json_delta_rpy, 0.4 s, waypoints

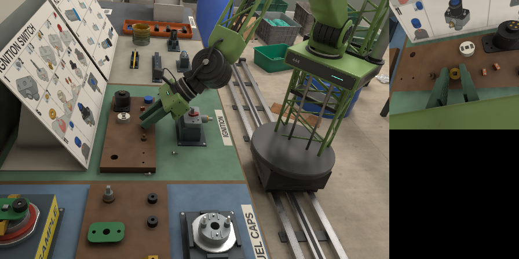R 1105 -45 33, 63 -39 -67, -53 -85 0, 24. Base. Camera 1558 520 559, -62 -51 -59, -69 71 11

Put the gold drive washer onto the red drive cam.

{"arm": {"position": {"x": -0.1, "y": 0.0, "z": 2.0}, "grip": 0.00}, "base": {"forward": 0.0, "left": 0.1, "turn_left": 0.0}}
